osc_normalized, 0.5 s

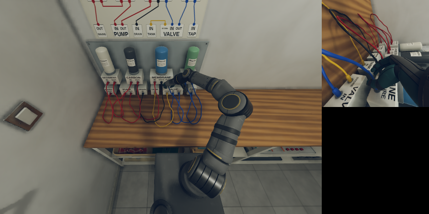R 628 100 998, 53 0 -85, 0 100 0, 22, tips 13 22 104, 20 57 106, 7 57 106. Base. Head 0 52. Camera 15 158 1539, 61 0 -79, 0 -100 0

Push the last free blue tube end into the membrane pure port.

[-0.004, -0.001, 0.002, 0.000, 0.000, 0.000, 0.73, 0.001, 0.034, 0.000, 0.000, -0.047, 0.000, 0.000, -0.039, 0.000, 0.000, 0.000, 0.000, 0.000, 0.000]
